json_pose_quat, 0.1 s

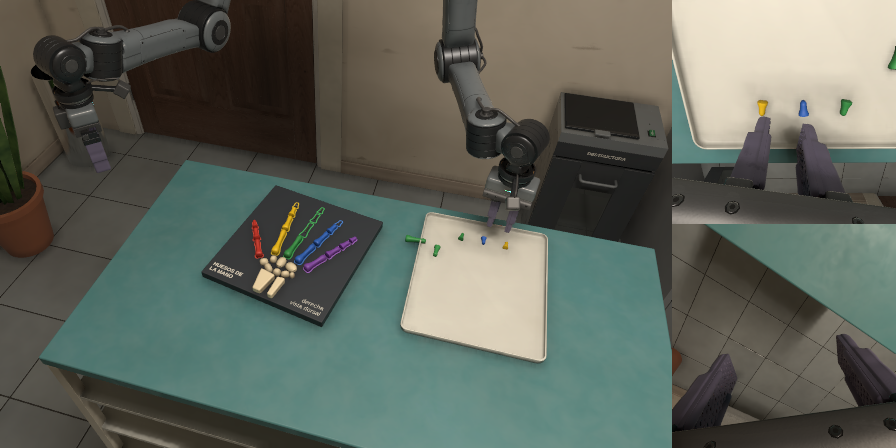R 583 -276 187, 0 1 -100, 52 85 1, 94. L 224 492 69, 0 0 -100, 8 -100 0, 27. Base. Camera 1099 608 892, -60 -36 -72, -51 86 0
{"right": {"position": [0.583, -0.276, 0.187], "rotation": [0.001, -0.270, -0.963, -0.003], "gripper": 0.094}, "left": {"position": [0.224, 0.492, 0.069], "rotation": [0.000, 0.999, 0.038, 0.001], "gripper": 0.027}, "base": [0.000, 0.000, 0.000]}

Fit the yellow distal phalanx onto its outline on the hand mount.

{"left": {"position": [0.212, 0.512, 0.056], "rotation": [-0.002, 0.999, 0.052, -0.002]}}
